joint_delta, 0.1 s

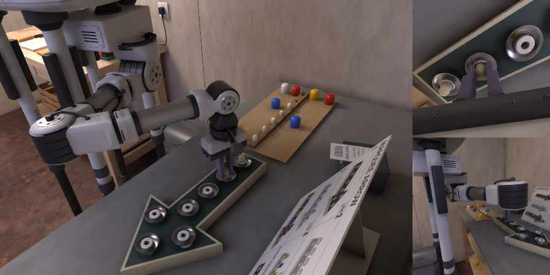R joints 85 90 -87 136 -87 92 -98, 561 -102 65, 0 0 -100, -53 -85 0, 17. Torso joints 608. Base. Camera 831 -654 597, -42 72 -56, 89 46 -7

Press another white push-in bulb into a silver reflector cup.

R499501504499504502499513
